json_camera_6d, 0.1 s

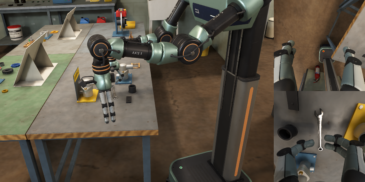R -143 -50 1568, 4 89 46, -98 13 -15, 24, tips 0 -21 129, 12 19 130, -12 20 130. L -114 63 945, 4 89 46, -30 -43 85, 126, tips 0 75 145, 12 -74 147, -12 -74 147. Base. Camera 745, -4 -89 -46
{"right": {"position": [-0.143, -0.050, 1.568], "rotation": [0.192, 0.448, -0.873, -0.980, 0.126, -0.151], "gripper": 0.024, "thumb": [0.000, -0.021, 0.129], "index": [0.012, 0.019, 0.130], "middle": [-0.012, 0.020, 0.130]}, "left": {"position": [-0.114, 0.063, 0.945], "rotation": [-0.955, 0.171, -0.244, -0.295, -0.430, 0.853], "gripper": 0.126, "thumb": [0.000, 0.075, 0.145], "index": [0.012, -0.074, 0.147], "middle": [-0.012, -0.074, 0.147]}, "base": [0.000, 0.000, 0.000]}

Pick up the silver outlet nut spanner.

{"right": {"position": [-0.142, -0.046, 1.571], "rotation": [0.193, 0.447, -0.874, -0.980, 0.122, -0.154], "gripper": 0.024, "thumb": [0.000, -0.021, 0.129], "index": [0.012, 0.020, 0.130], "middle": [-0.012, 0.020, 0.130]}, "left": {"position": [-0.114, 0.062, 0.946], "rotation": [-0.955, 0.171, -0.244, -0.295, -0.430, 0.853], "gripper": 0.126, "thumb": [0.000, 0.075, 0.145], "index": [0.012, -0.074, 0.147], "middle": [-0.012, -0.074, 0.147]}, "base": [0.000, 0.000, 0.000]}
